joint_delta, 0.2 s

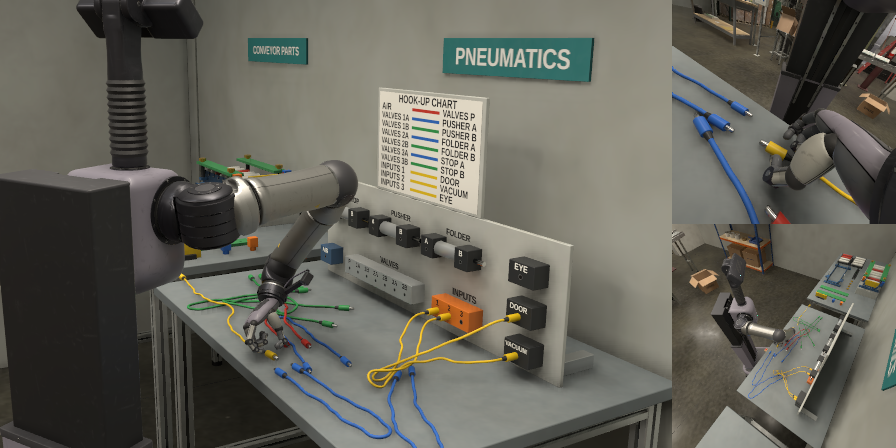R joints 100 23 40 102 132 75 82, 292 -127 863, -18 -47 -87, -94 35 0, 16, tips 14 20 91, 14 59 91, 5 36 62, -8 34 56. Torso joints 826. Base. Camera -937 -1004 1488, 84 49 -23, 51 -86 1

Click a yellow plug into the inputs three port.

R482494496485493491495501t500500500i500500500m500500500r500500500 B500500500
